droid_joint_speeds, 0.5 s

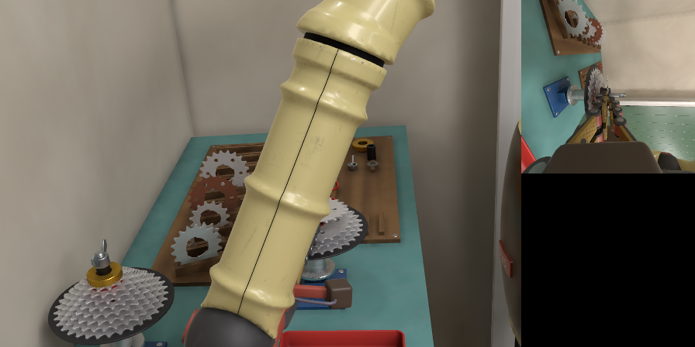R joints -35 39 53 55 -44 106 68, 483 93 130, -22 -97 -14, -3 -13 99, 1. Torso joints 250. Base. Camera 445 867 577, 9 -90 -43, -99 -4 -12

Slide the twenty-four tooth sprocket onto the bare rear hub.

[0.00, 0.03, -0.01, -0.02, 0.00, -0.01, 0.01, 1.00, 0.000, 0.000, 0.000, 0.000]
